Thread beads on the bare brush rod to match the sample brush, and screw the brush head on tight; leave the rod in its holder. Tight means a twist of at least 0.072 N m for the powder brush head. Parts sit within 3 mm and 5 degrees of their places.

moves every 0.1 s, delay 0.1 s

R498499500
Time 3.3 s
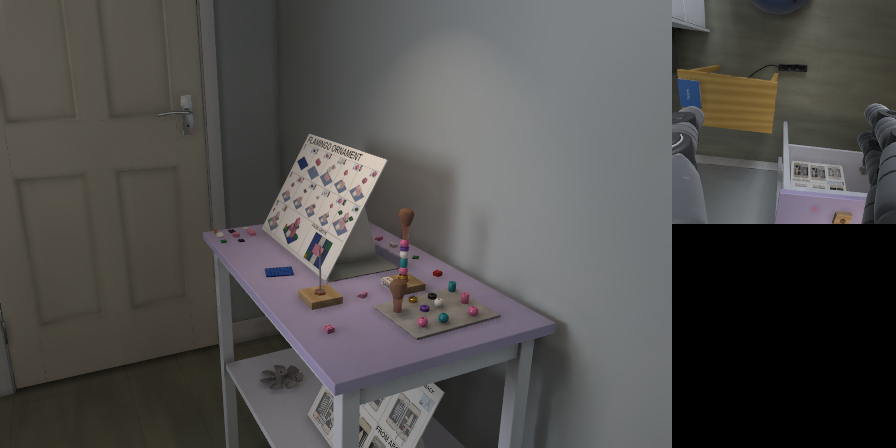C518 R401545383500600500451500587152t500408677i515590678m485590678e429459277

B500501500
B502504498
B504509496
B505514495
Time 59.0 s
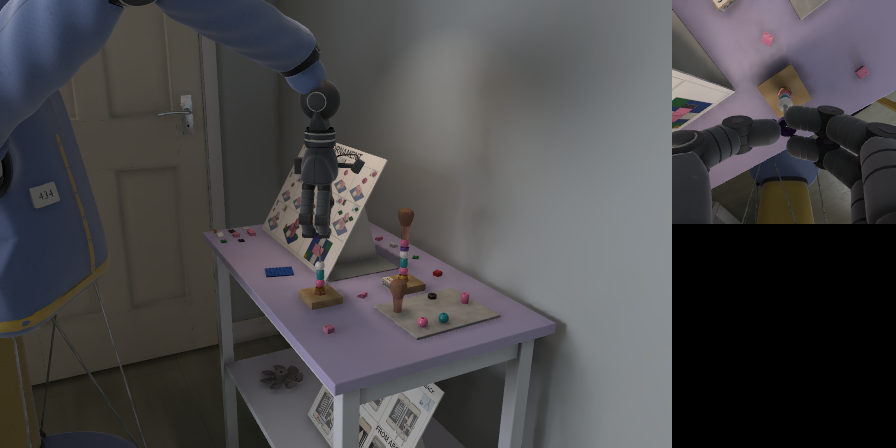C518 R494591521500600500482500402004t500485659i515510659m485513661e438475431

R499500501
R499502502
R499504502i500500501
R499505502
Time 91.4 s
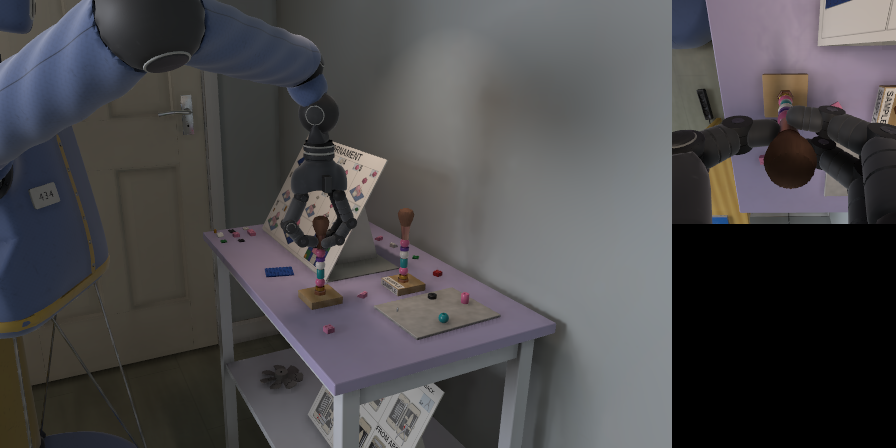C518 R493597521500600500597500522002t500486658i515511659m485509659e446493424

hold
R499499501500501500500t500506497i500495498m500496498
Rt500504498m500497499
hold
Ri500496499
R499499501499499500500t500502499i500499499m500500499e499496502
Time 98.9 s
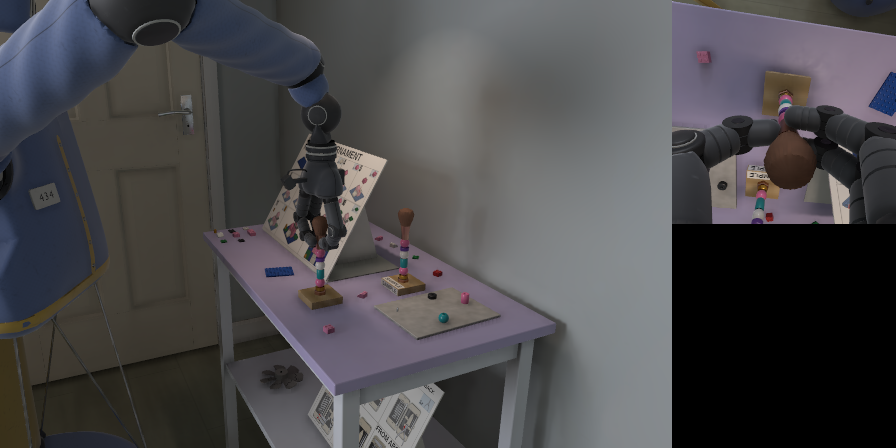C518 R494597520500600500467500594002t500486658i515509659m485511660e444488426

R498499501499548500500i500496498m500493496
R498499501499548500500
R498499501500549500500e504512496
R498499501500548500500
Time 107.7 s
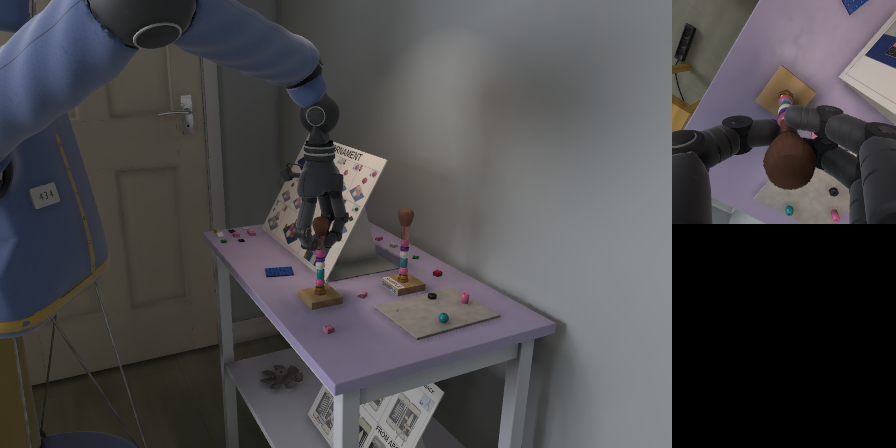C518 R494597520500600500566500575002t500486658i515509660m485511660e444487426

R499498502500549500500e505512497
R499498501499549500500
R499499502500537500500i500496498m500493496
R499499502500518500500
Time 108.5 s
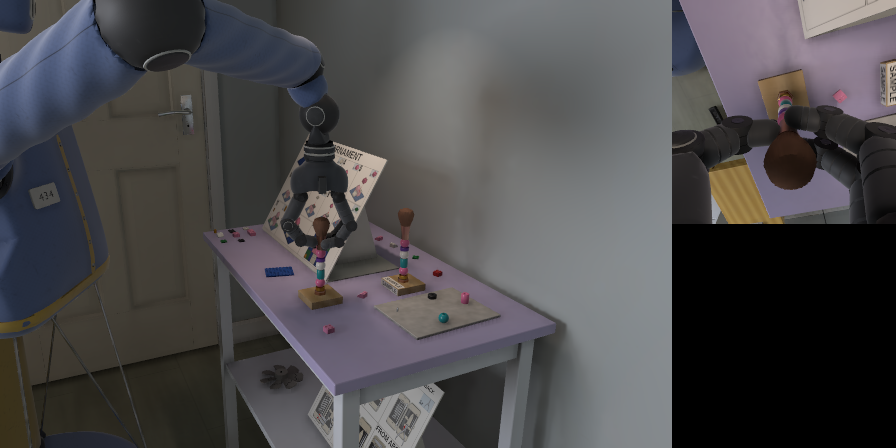C518 R494598521500600500599500514002t500486658i515510660m485511660e446492425

R499498501500498500500t500501500i500499500m500499500e497491503
R499498501500498500500t500499500i500501500m500501500e497492503
R499499501500498500500t500497499i500503499m500503499
R499499501500488500500t500496499i500504499m500504499
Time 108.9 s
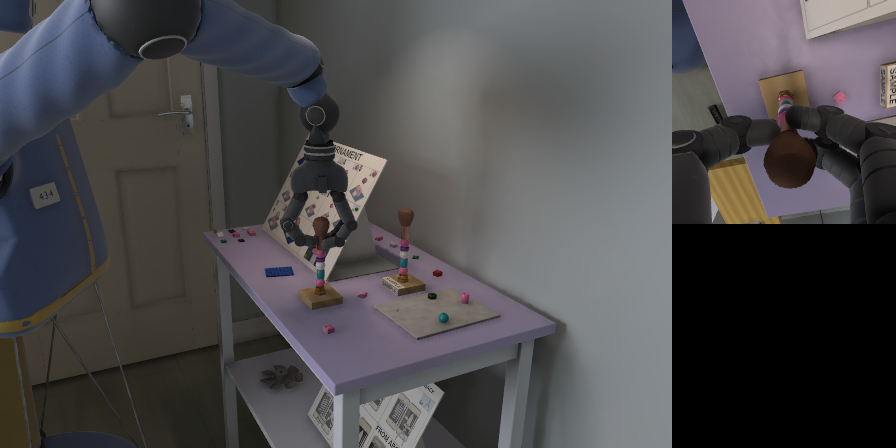C518 R493597521500600500599500517005t500484659i515511660m485513660e445489426

R499499500500471500500
R499498500500459499500t500499500i500503500e496492502
R499498500500454499500i500503500m500501500
R500498501500451500500e496489504
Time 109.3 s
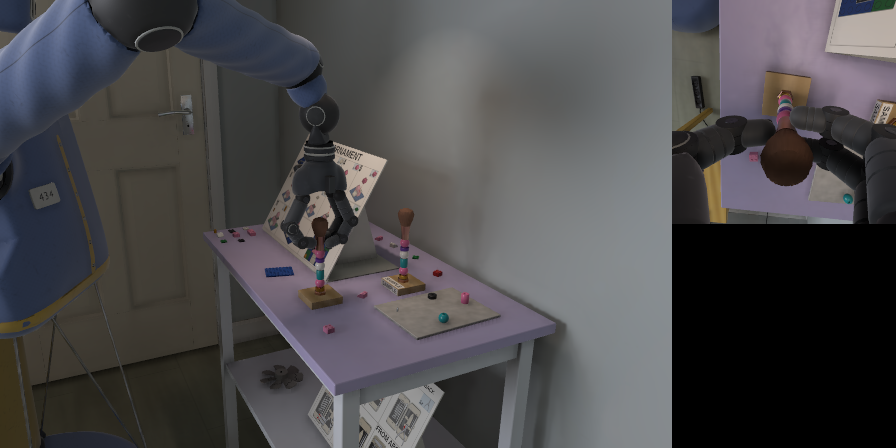C518 R493597520500600500576500565012t500481658i515515660m485516659e443486427

R500500500500451500500
R500499501500451500500t500500501e496490505
R500499500500451500500
R501498501500452500500e495489506
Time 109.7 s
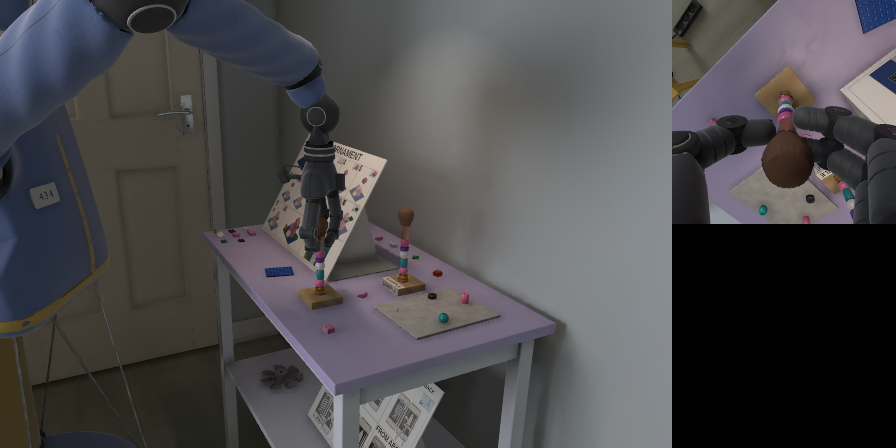C518 R494597520500600500513500599013t500481659i515516660m485516660e442481429

R500499501500452500500
R500499502500452500500i500501501m500501501e495489506
R500498501500451500500
R500498502500451500500e495488507
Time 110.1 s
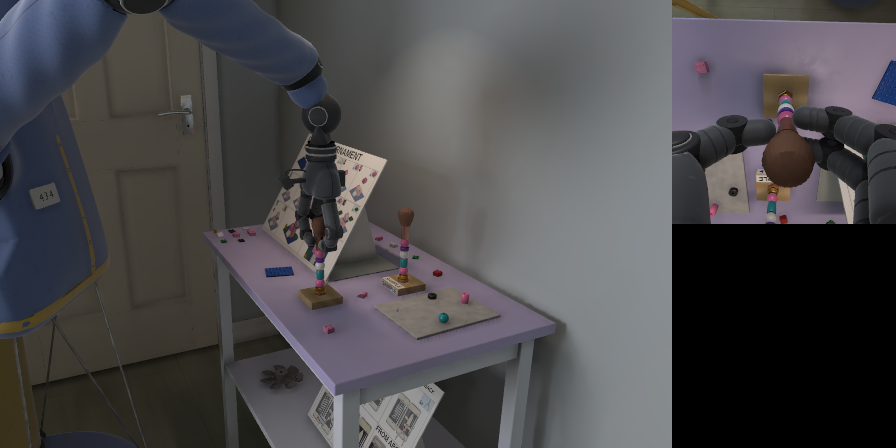C518 R494597520500600500444500583013t500481659i515517660m485517660e439475432

R500499502501452500500
R500499502501452500500e494488507
R499499501500452499500
R499498502500451499500
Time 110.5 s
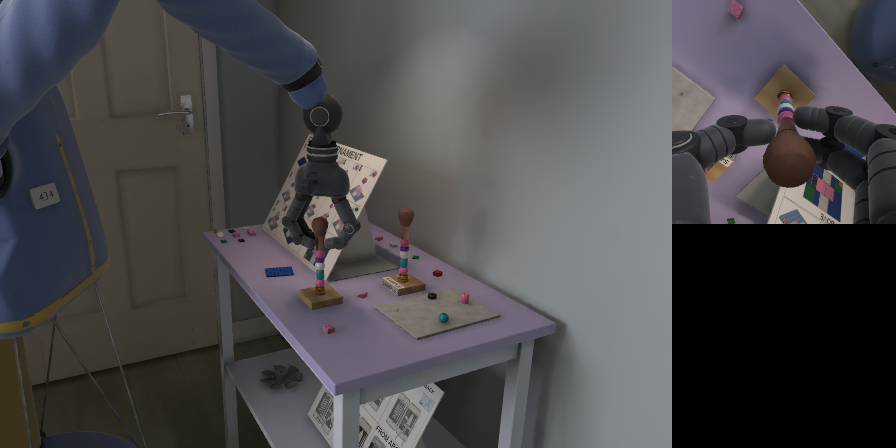C518 R495598521500600500403500525013t500481659i515517660m485517660e436469436

R499498502500450500500e495488510
R499499502500449500500
R499498502501449500500e493487511
R499499502501449500500
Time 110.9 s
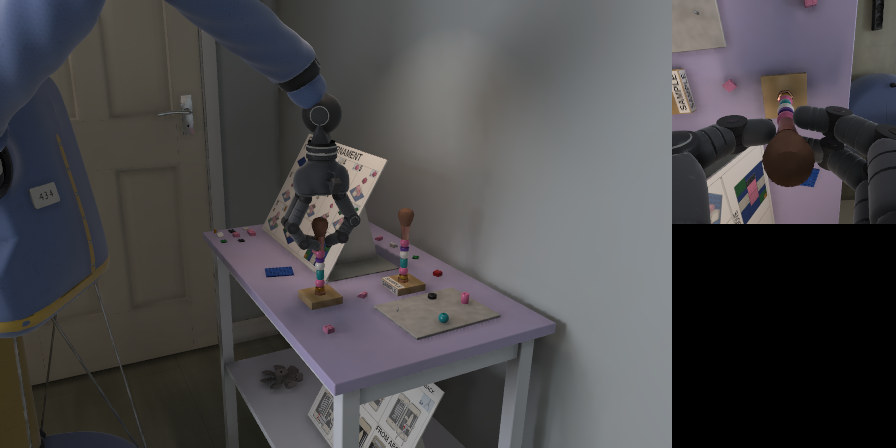C518 R494598521500600500413500451013t500481659i515517660m485517660e434463441

R499498501500450499500
R498499501500450500500e493487513
R498499502500449500500
R498499502501449500500e492487513
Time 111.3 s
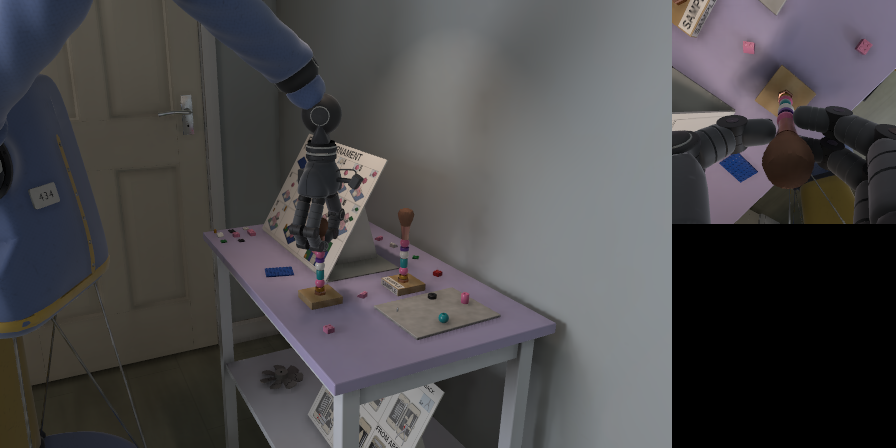C518 R494597521500600500460500408013t500481659i515517660m485517660e431459445

R498499501501449500500
R498498500500450500500
R498499500500449500500e492488515
R498499501501449500500
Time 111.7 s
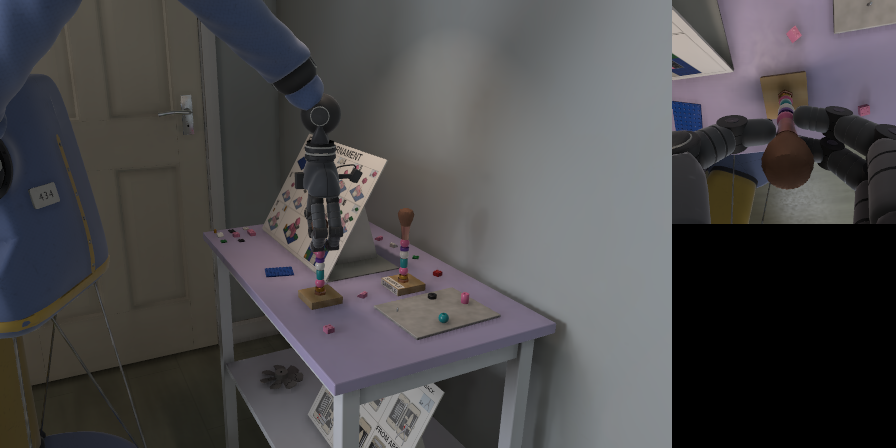C518 R494598521500600500544500410013t500481659i515517660m485517660e426451454

R498499501501449500500
R499498500501450500500e491489517
R499499500500458500500
R499498501500477499500
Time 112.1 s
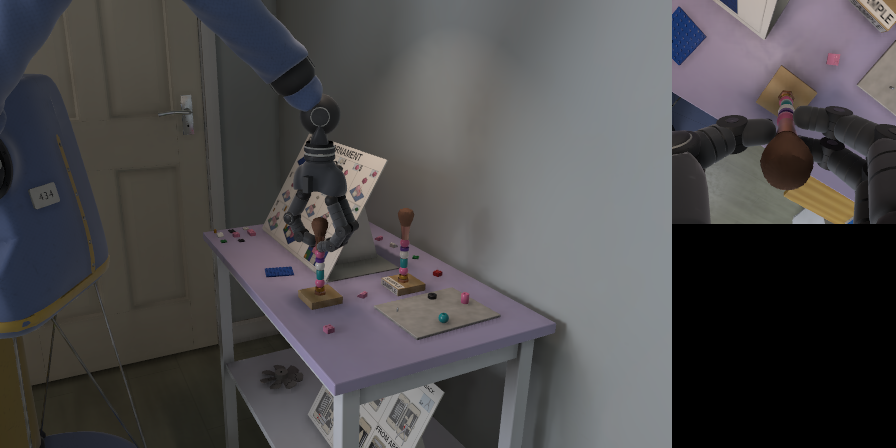C518 R494597521500600500592500460013t500481659i515517660m485517660e422446461

hold
R499499499500499500500
R499499500
hold
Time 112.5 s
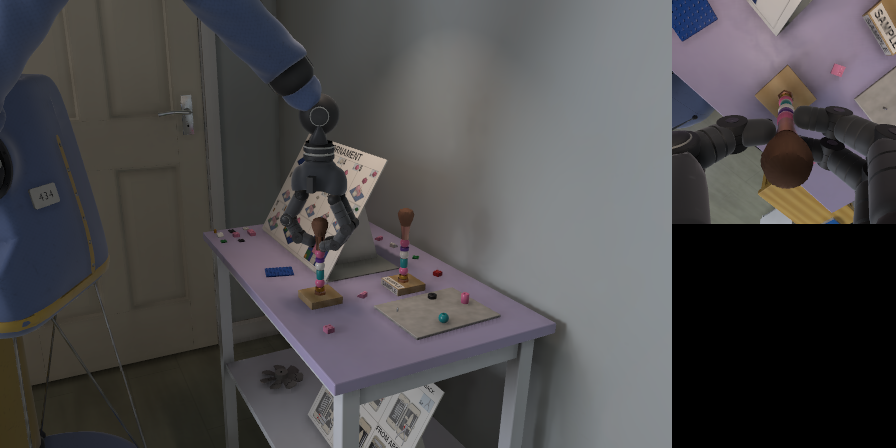C518 R493597521500600500594500467013t500481659i515517660m485517660e421446461

Rt500505500i500495500m500495500
hold
Rt500505500i500494500m500494500
Rt500499500i500494500m500499500
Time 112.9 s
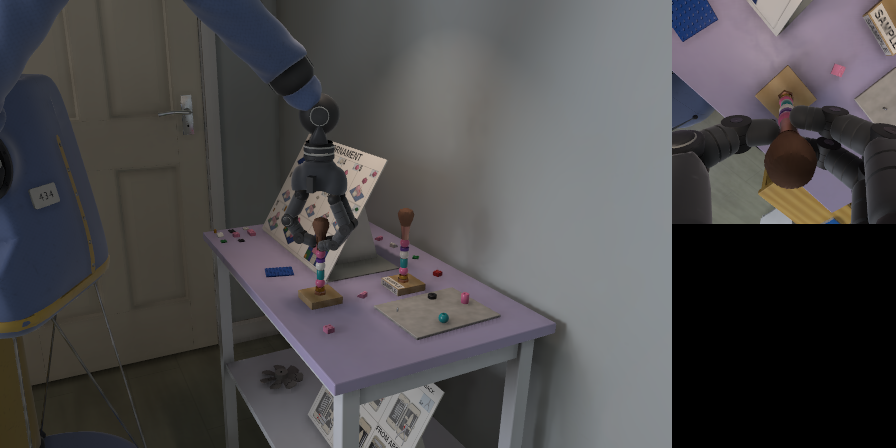C518 R493597521500600500594500467006t500485659i515513661m485513661e421446461

R499499501500501500500i500494499m500500499
R499499501500503500500t500501499i500499499m500498499e506506493
R499499501500510500500t500506497i500498498m500496498e509509488
R500499502500526500500t500508496i500497497m500494497
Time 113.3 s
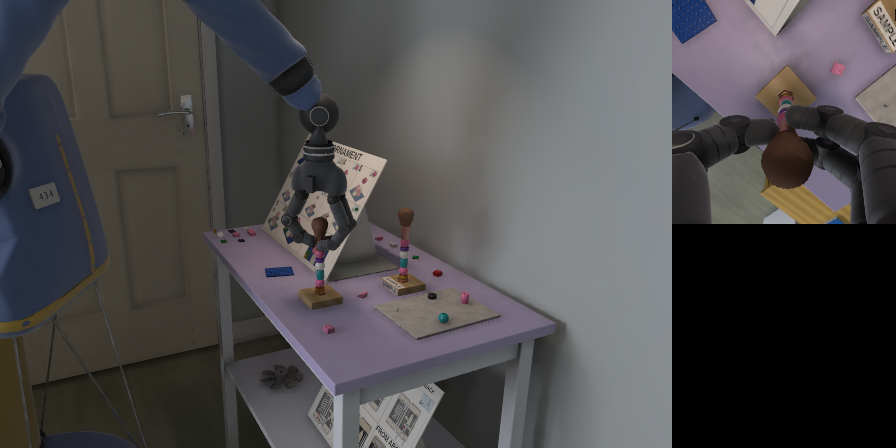C518 R493597521500600500592500460005t500484659i515511661m485512660e423447458

R500499502500540500500
R500498502499547500500i500495497m500494497
R500498501499550500500t500507496
R500498501499551500500i500495497m500493497e510515486
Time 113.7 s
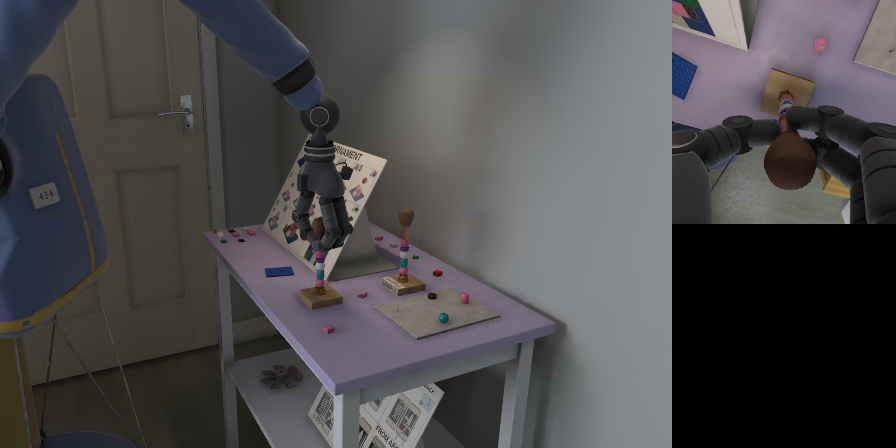C518 R494597521500600500548500412002t500486658i515510660m485512660e427453451

R500499502500550500500t500508496i500494497
R500498502500550500500
R500499500499551500500e511514488
R500499500499551500500
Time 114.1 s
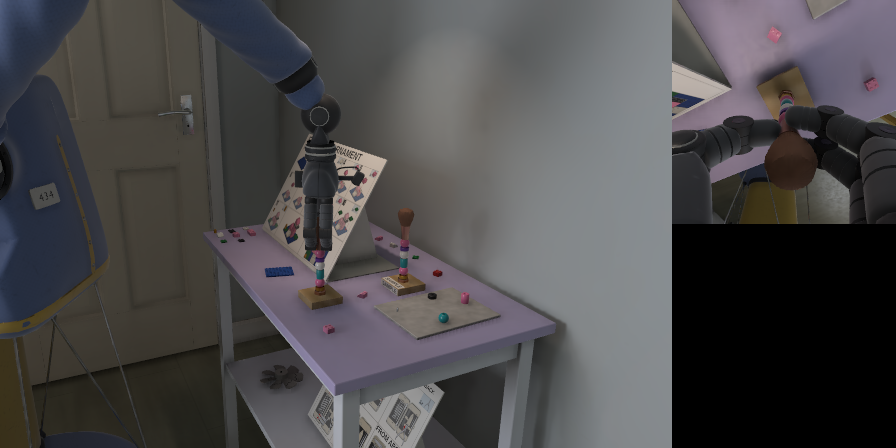C518 R494598521500600500474500403002t500487658i515510660m485511660e431459445

R500498501499551500500
R500499500499551500500e509516489
R500499500499550500500
R500499501500550500500
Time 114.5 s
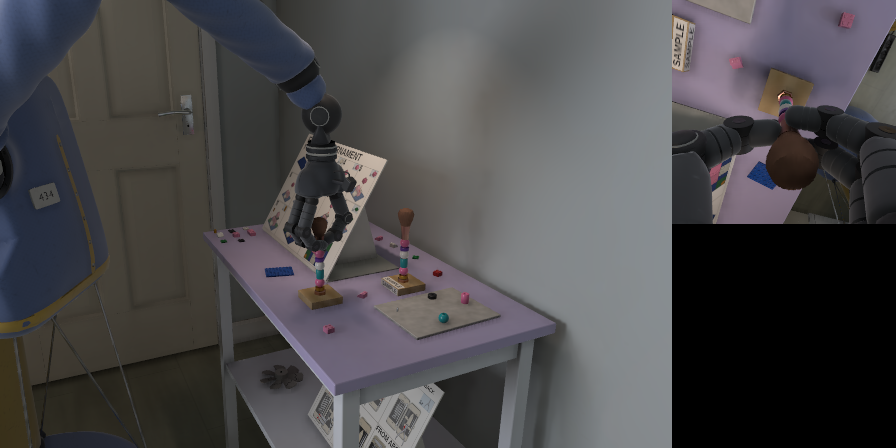C518 R494598521500600500415500447002t500487658i515510660m485511660e434465440

R500499501500551500500e509515489
R499499500499551500500
R499498500499550500500
R499498500499549500500e507514491
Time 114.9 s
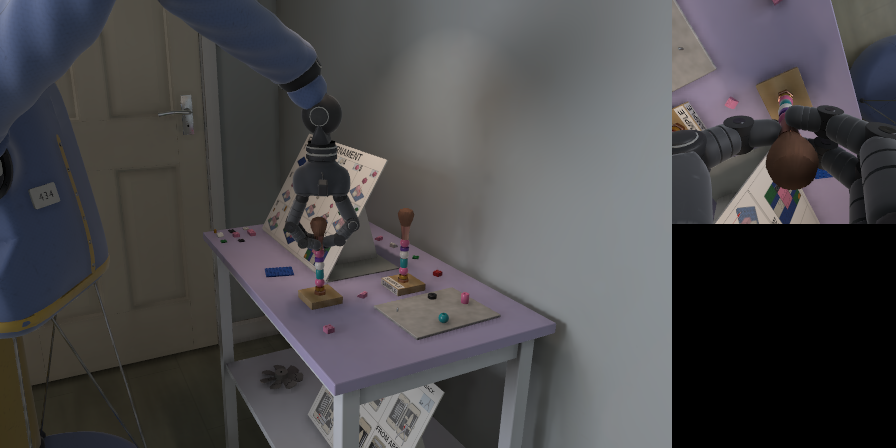C518 R495598521500600500402500520002t500487658i515510660m485512660e437471435

R499498500500548500500
R498498501500548500500
R498498500499549500500e507514493
R499499500499549500500
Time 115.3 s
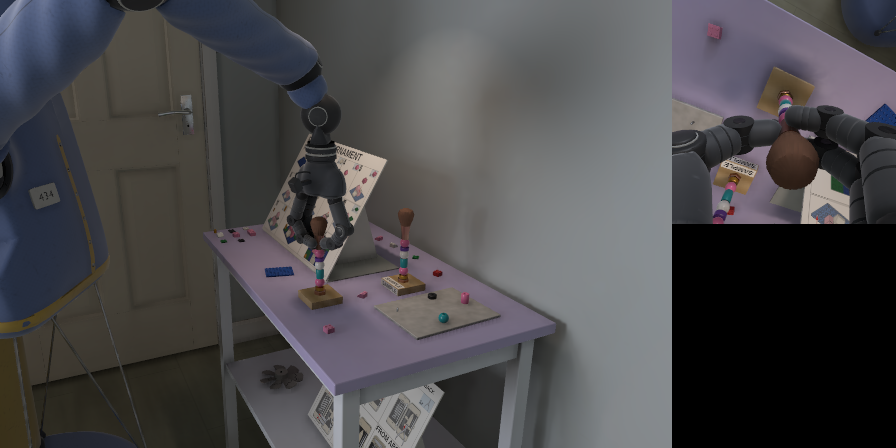C518 R494598520500600500440500580001t500487658i515510660m485512660e440477431

R499498501499548500500e506512495
R498498501500548500500
R498498501500549500500i500493497m500492497e506513494
R498498501500549500500
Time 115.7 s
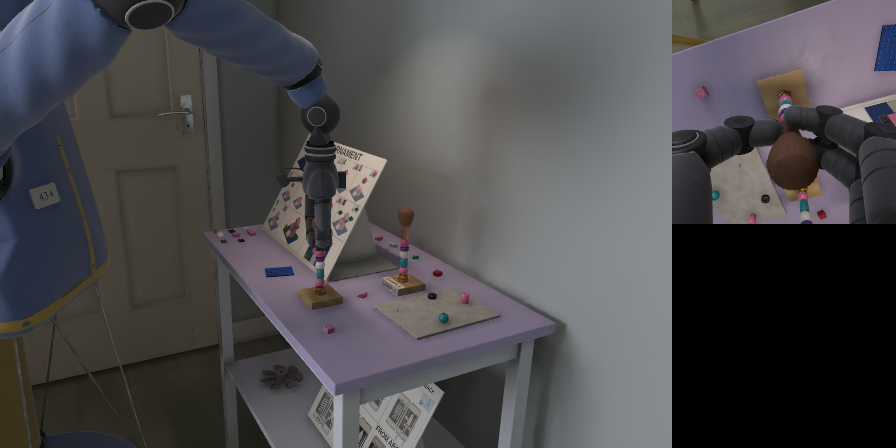C518 R494598520500600500508500600000t500487658i515508659m485512660e442482428

R498498502500549500500e506512496
R498499501499549500500i500496497m500492496
R498498502499549500500t500506497i500498498m500493497e506512497
R499498502500549501500t500505497
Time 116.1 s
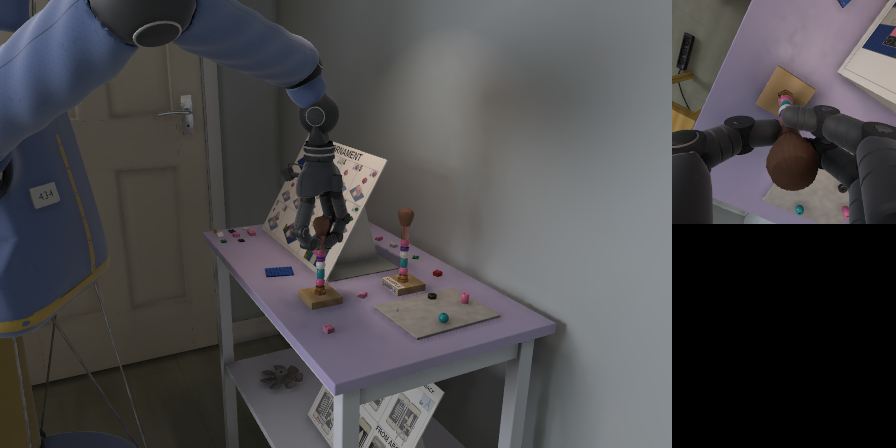C518 R494598520501600500572500569000t500487658i515506658m485512661e444487426

R499499502500548500500e505512496
R499499501500545500500t500505497i500499500
R499499501499529500500t500506497i500499501m500494497
R499499501t500506496i500499500m500493496
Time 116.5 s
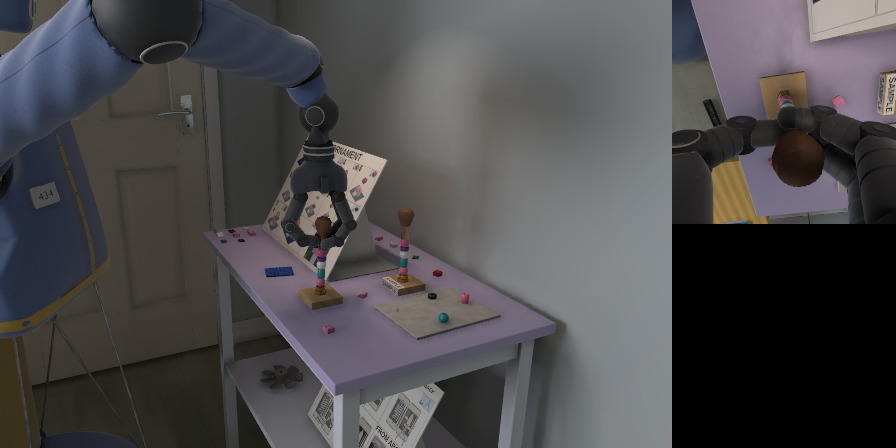C518 R494597521500600500599500516000t500489657i515503656m485510660e446491425

R499499501500502500500
Rt500507496i500498500m500492496
Rm500493497
hold
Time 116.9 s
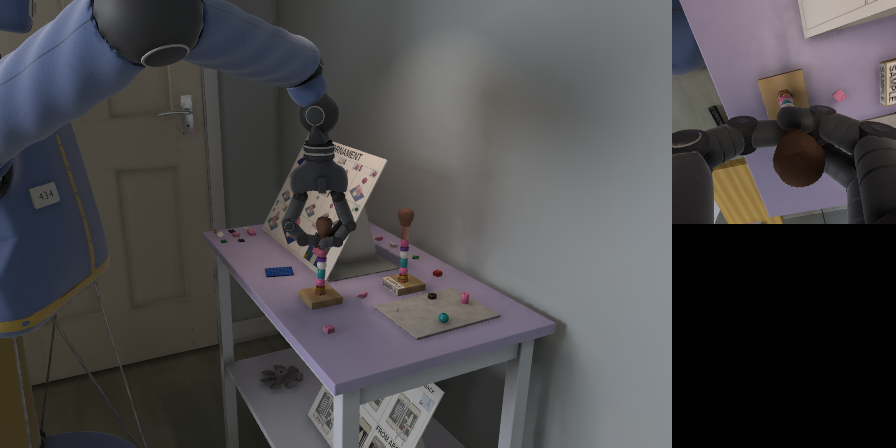C518 R494597520500600500599500515000t500490657i515504657m485506658e446491425

Rt500504497i500499500m500497499
Rt500499499i500505501m500503500
Rt500494501i500511502m500509502
Rt500492502i500512503m500510503
R499499502t500493502i500512504m500510503
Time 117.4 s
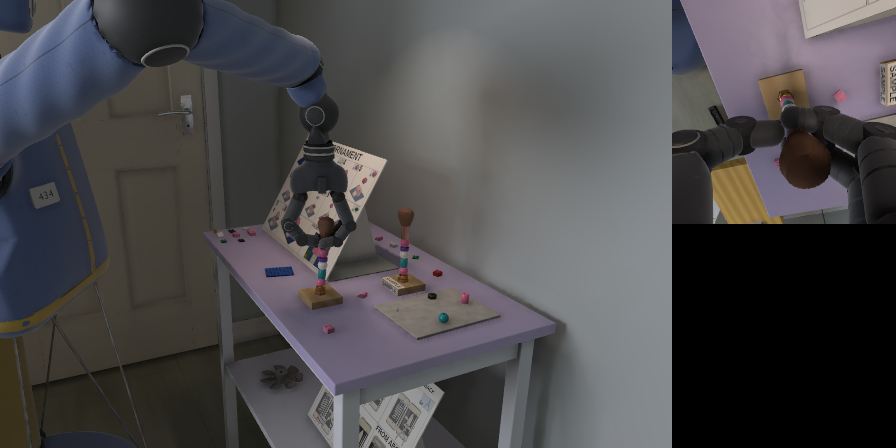C518 R493597520500600500599500515002t500486658i515509657m485511658e446491425

Ri500511504m500509503
Ri500511504m500508503
Ri500511504m500507503
Rm500507504
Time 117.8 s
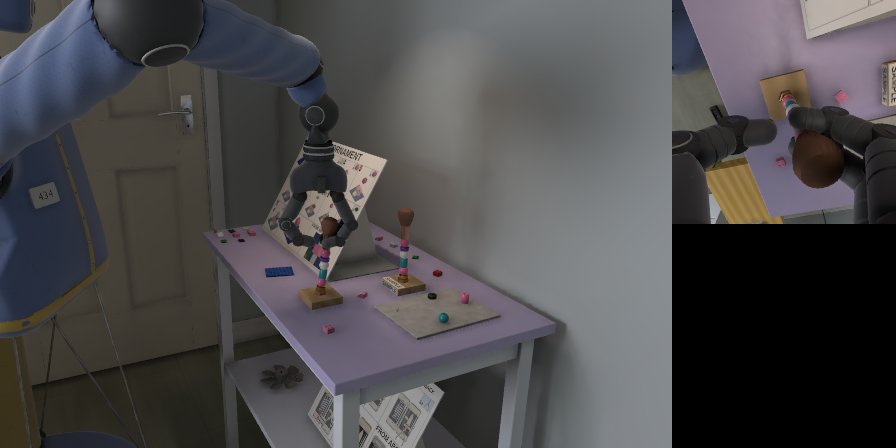C518 R493597521500600500599500515011t500482659i515514658m485516658e446491425

Ri500510505
Ri500510505
Rm500506504
Rm500506505
R501500501500496499500i500510506e496492502
R501500501500488499500m500505505e491480506
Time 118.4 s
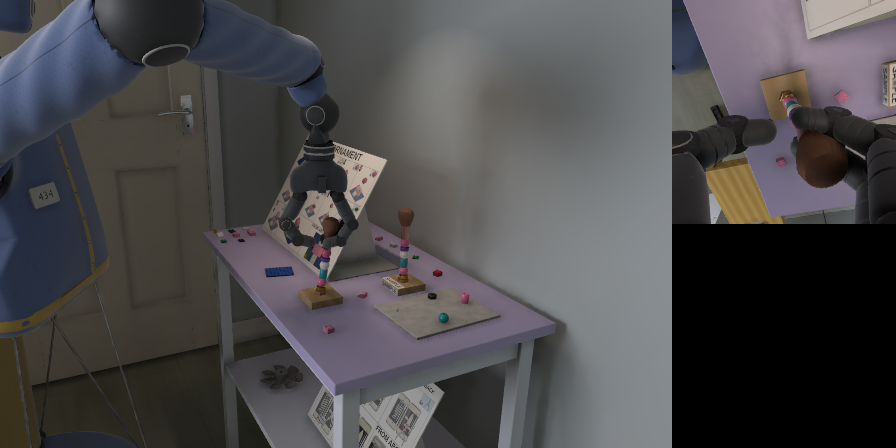C518 R493597521499600500599501516012t500482659i515516658m485517659e445489426

R500500501500483499500i500511506
R500500502501481499500i500511506e496493500
R501501501501480499500i500510506m500506505
R501501501501480499500m500506505
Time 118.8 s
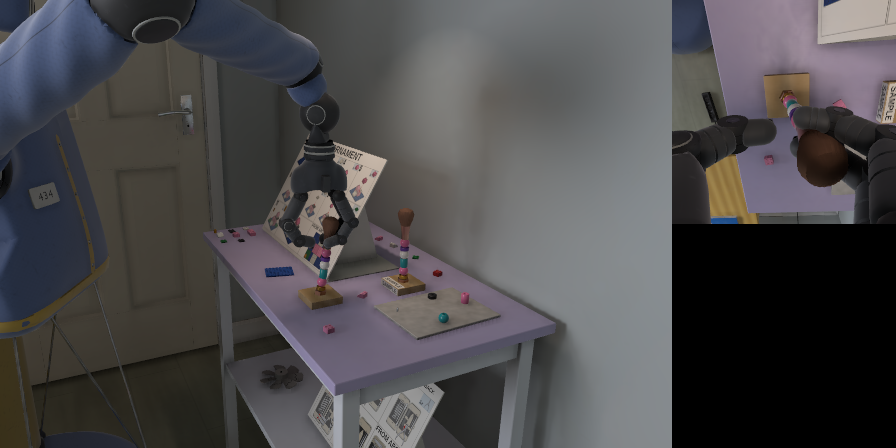C518 R493597520499600500592501539013t500482659i515517659m485516660e443484428

R500501502500484499500
R500501502
hold
R500501502500499499500i500508506
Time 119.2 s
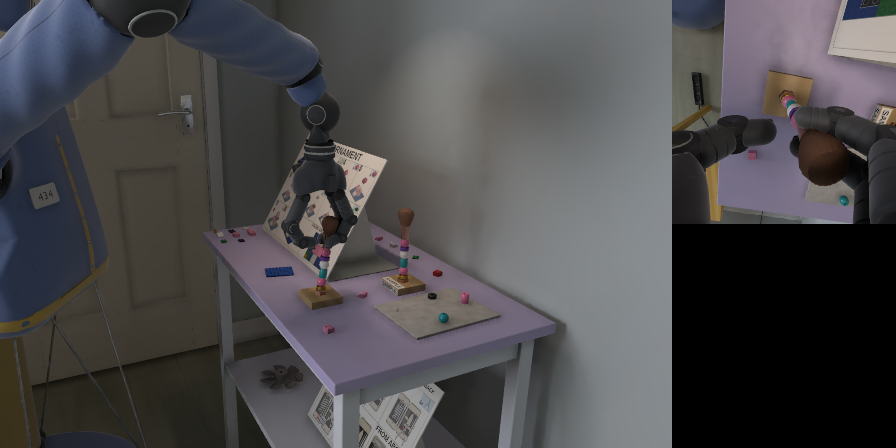C518 R493597520499600500584501555013t500482659i515518660m485516660e443483428

hold
Ri500507505
R500501501500502499500
R500502501500508499500
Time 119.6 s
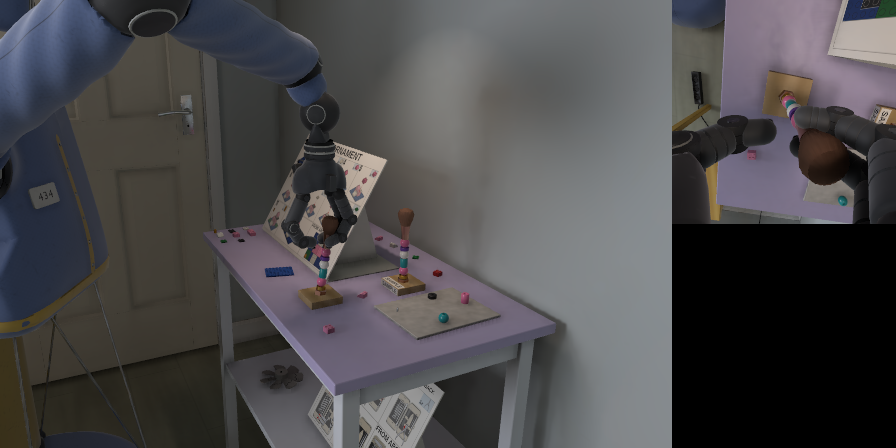C518 R493597520499600500584501555013t500482659i515518660m485516660e443483428

R500502502500514499500i500507505e502505498
R500502502500517499500i500507505
R500502501500518499500
R500501501500518500500e501504497
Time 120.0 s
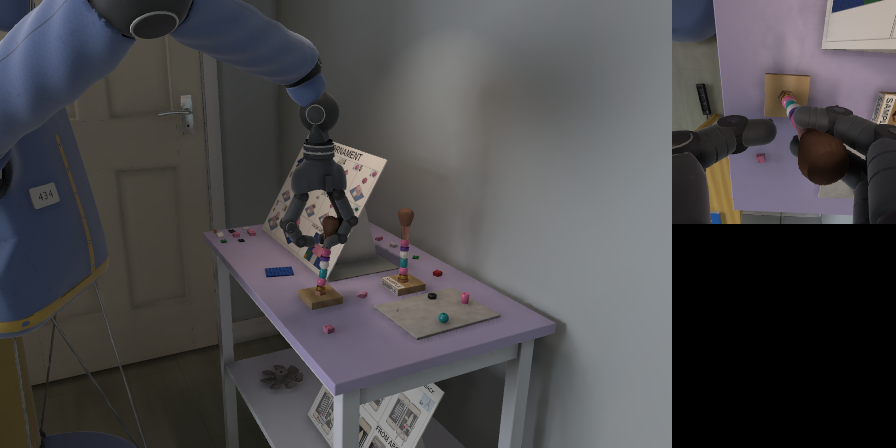C518 R493597521500600500593500537013t500482659i515517660m485517660e443484428

R500502501500519500500e498496501
R500502501500519499500e496491503
R500502501500516499500i500507504m500506503
R500502500500509499500
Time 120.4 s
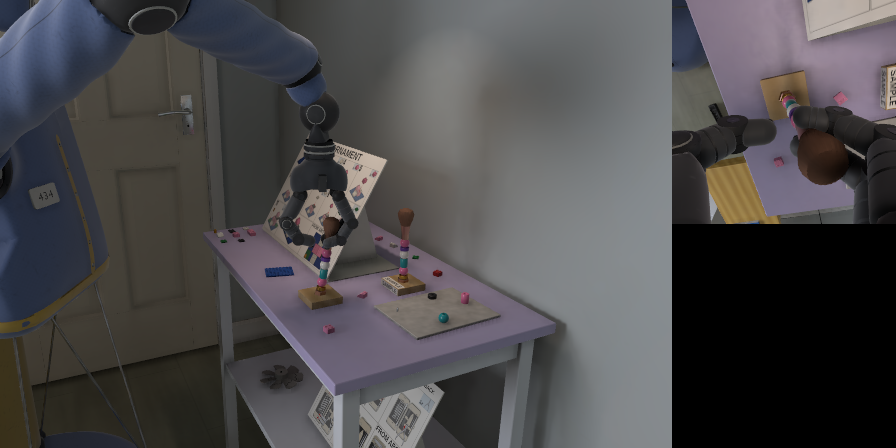C518 R493597521500600500599500514013t500482659i515517660m485517661e442482429

hold
hold
R500501501500501500500
hold
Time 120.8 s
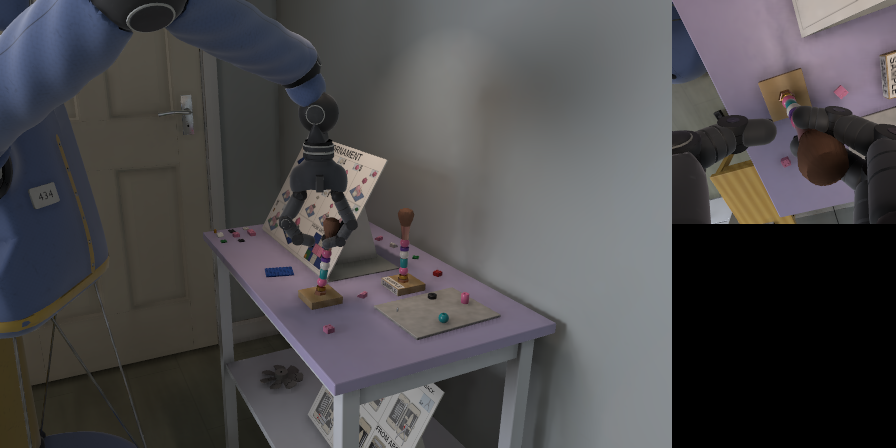C518 R493597521500600500600500507013t500482659i515517660m485517660e442482429

hold
hold
R498501501m500506503
R496501501
R494501501
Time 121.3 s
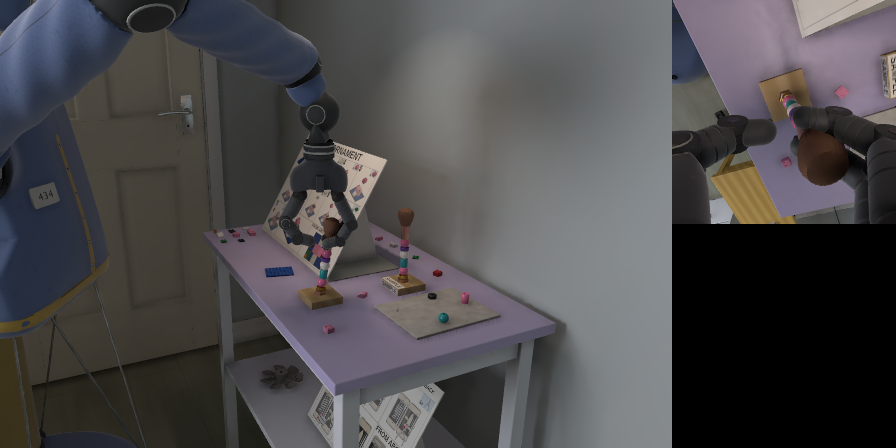C518 R493597521499600500600501507013t500482659i515517660m485518660e442482428

R494502500
R494502500m500504502
R493502500i500505504m500503502
R493502501
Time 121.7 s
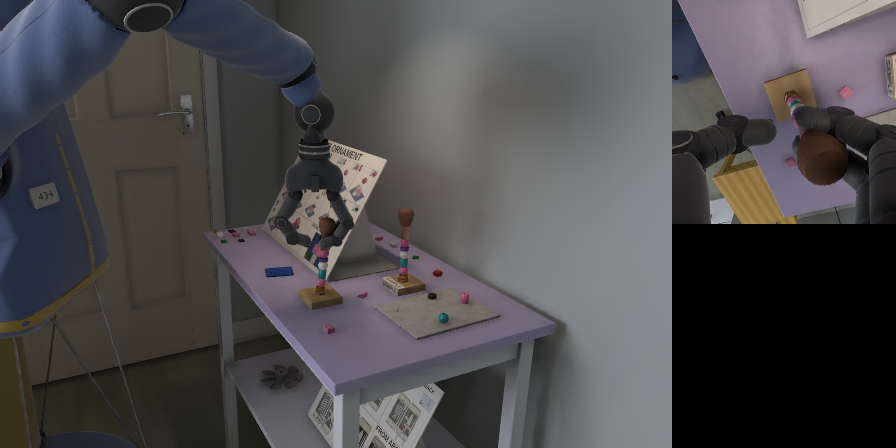C518 R490597521500600500600500506015t500482659i515519661m485519661e441482427

R494502501i500503504m500502502
Ri500503503m500501501
Ri500502503m500500501
Ri500501502m500499500
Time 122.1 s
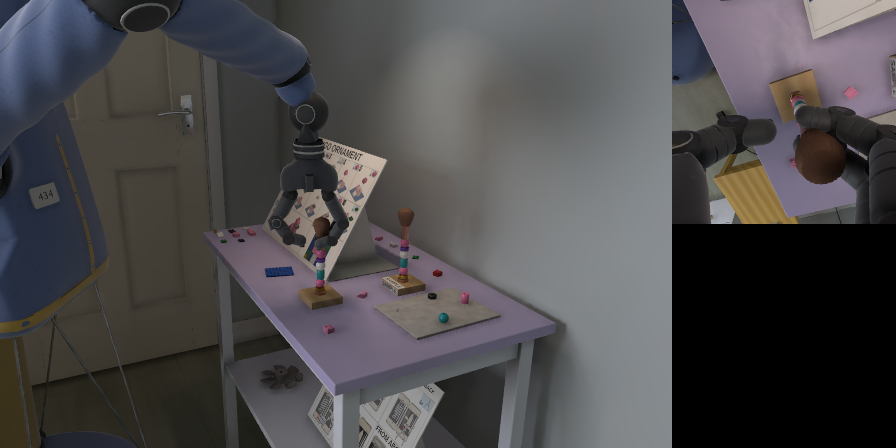C518 R489597521500600500600500506015t500482659i515519662m485519662e441482427

hold
Ri500501501m500504499
Ri500501501m500507501
Rm500509503
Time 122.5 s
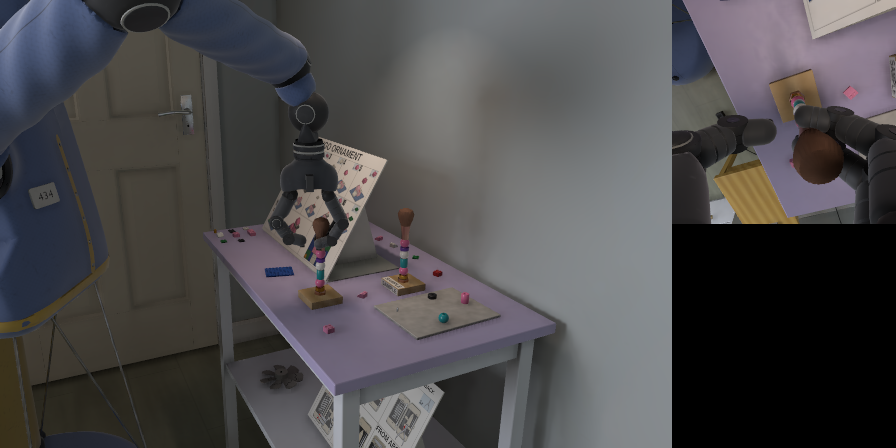C518 R489597521500600500600500506015t500482659i515519661m485519661e441482426

hold
Rm500509503
hold
Ri500499501
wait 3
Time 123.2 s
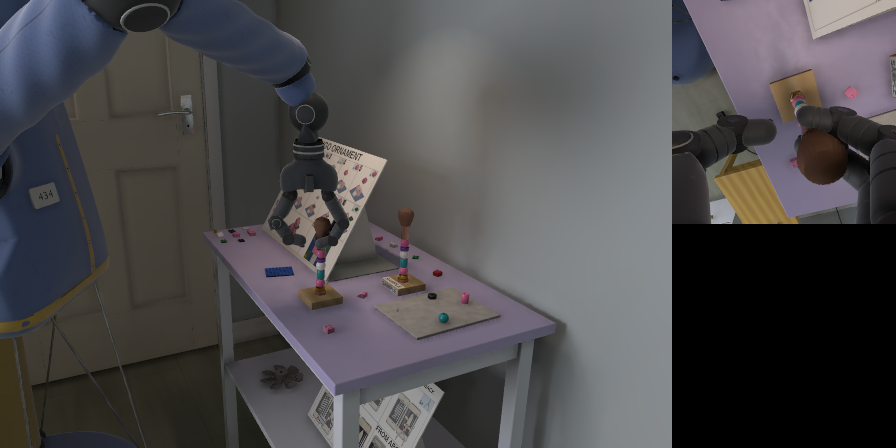C518 R489597521500600500600500506016t500482659i515521661m485521661e441482427

Rm500504498
hold
Ri500499501m500509503
R499501500m500509503
hold
Rm500509503
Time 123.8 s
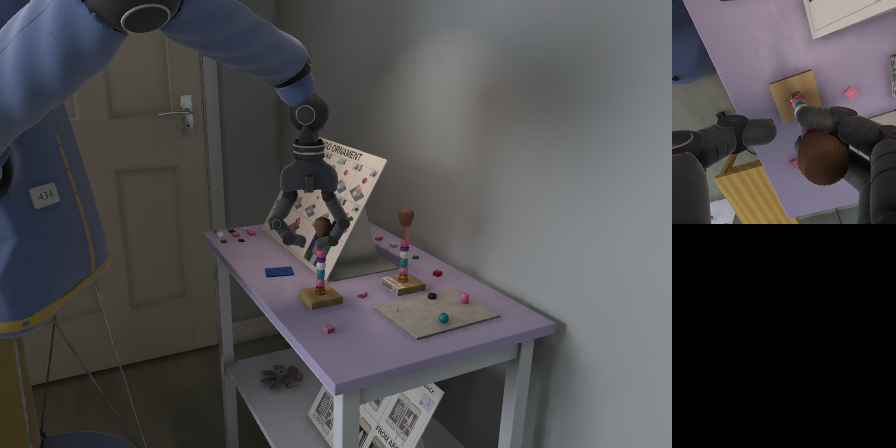C518 R489597520500600500600500506017t500482659i515521661m485522661e441482426

Ri500499501
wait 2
R500502499500492500500m500513504e499498501
R500502498500484500500
R500502497499480500500
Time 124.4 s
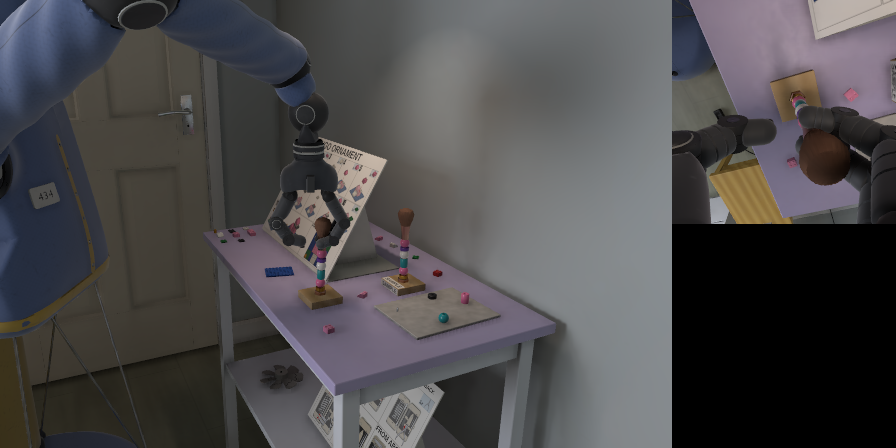C518 R489597520500600501598500518018t500482659i515522661m485523661e440480426

R501502497499480500500m500513504
R501502498500480500500
R501502498500480500500m500513504e498497501
R501502497499479500500
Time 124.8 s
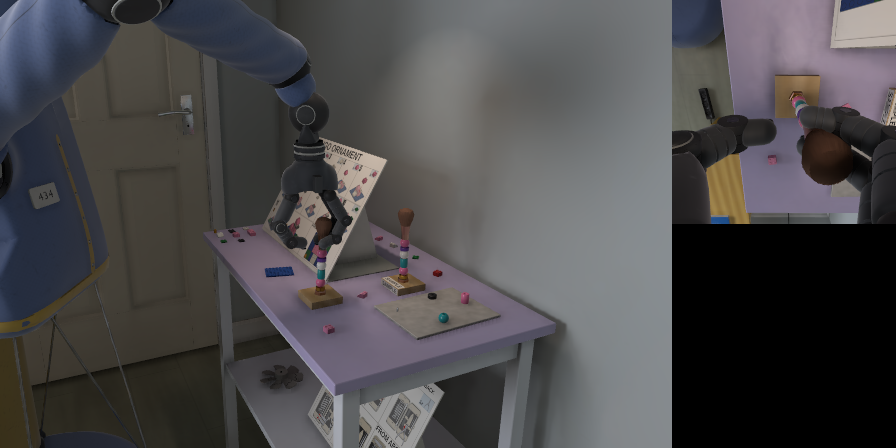C518 R489597518500600501589499545019t500482659i515523661m485523661e439479426

R501502498499479500500
R502502498500480500500
R502502498500480500500
R502502498499480500500e499496504
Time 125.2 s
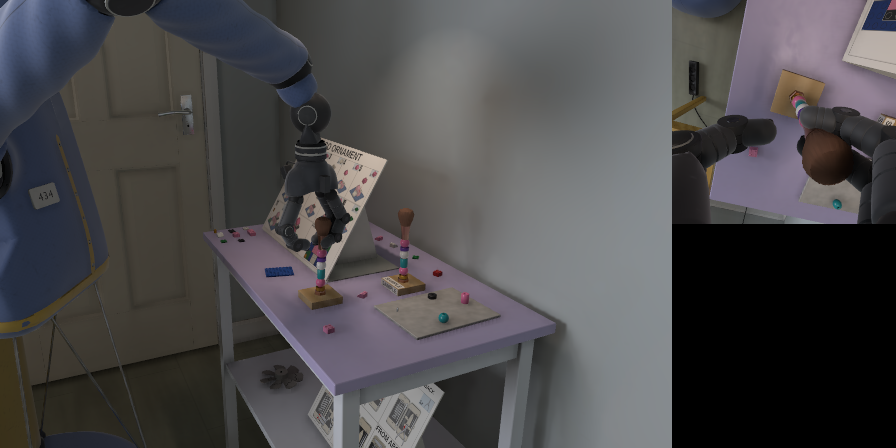C518 R490597517500600501572499569019t500482659i515523661m485523661e438477426

R502502499499480500500
R503502500499479500500
R503502500500481500500
R501502500500488500500
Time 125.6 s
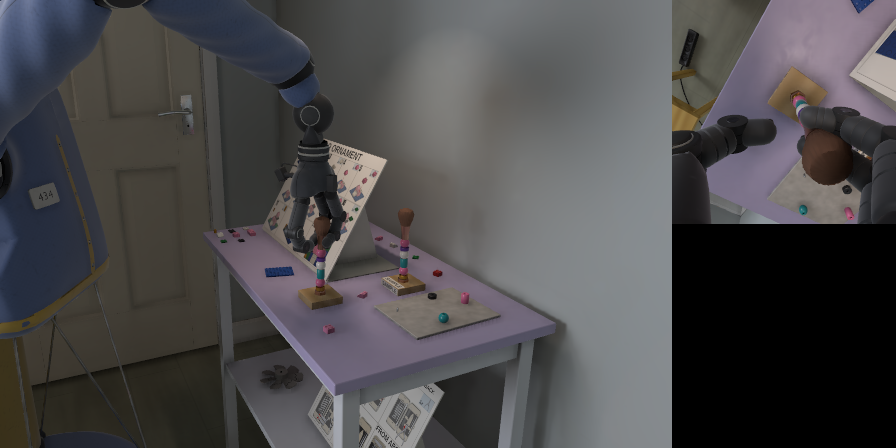C518 R491597516500600500549500587019t500482659i515523661m485523661e437475427

hold
hold
R500502502499499500500
hold
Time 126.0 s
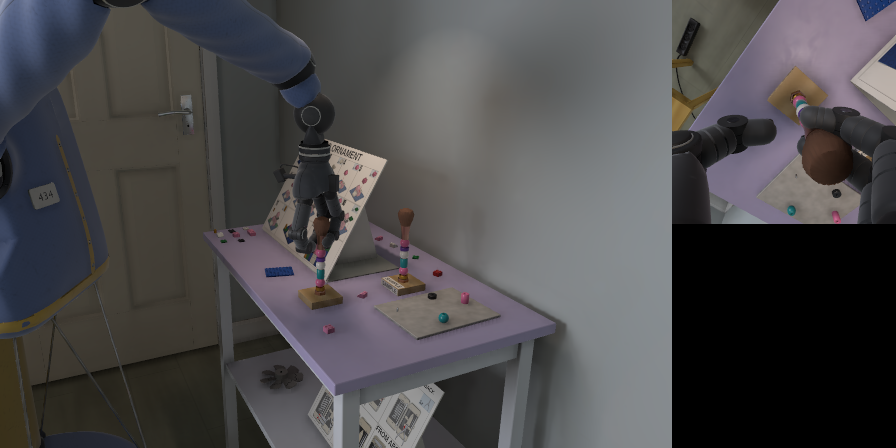C518 R491597516500600500546500589019t500482659i515523661m485524661e437475427

hold
Ri500493502m500507498
Rm500507499
Rm500513504
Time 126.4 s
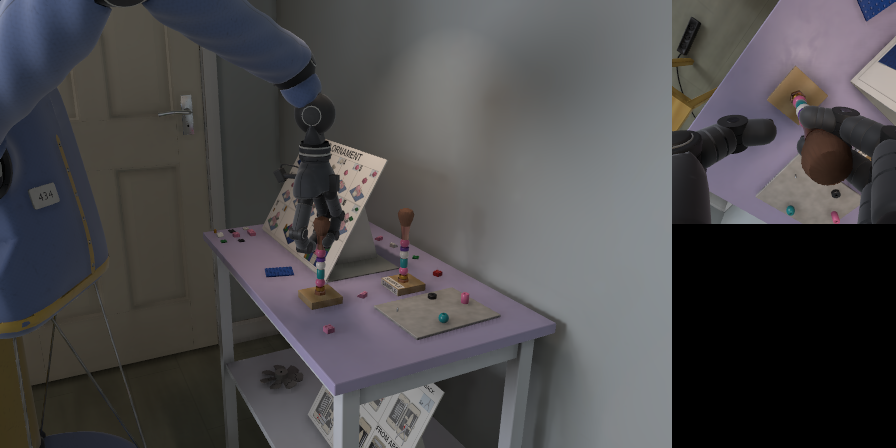C518 R491597516500600500545500589018t500482659i515522661m485523660e437475427

Rm500513504
hold
Rm500513504
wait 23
R497502497499503500500e499500497
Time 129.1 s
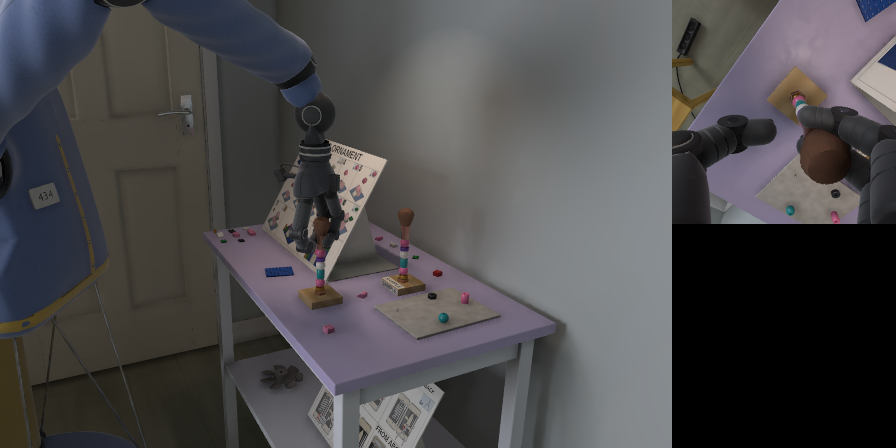C518 R492597516500600500546500589018t500482659i515522662m485523662e437475427

R495502493499506500500e498501493
R492503493499508500500e498503491
R491503496499508500500e499504493
R493503502499507500500e502504499
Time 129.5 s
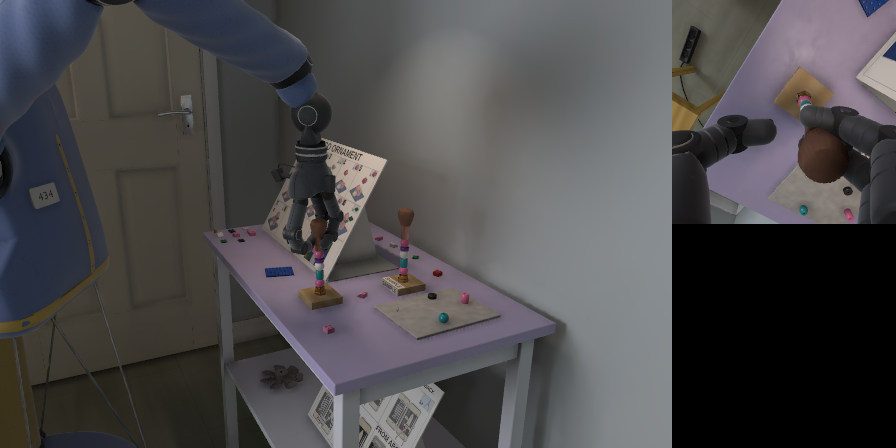C518 R489596513500600501554499584020t500482659i515523663m485525663e435475424

R496504508499507500500e506504506
R499504512499508501500
R502503512499508501500
R505503509499507501500
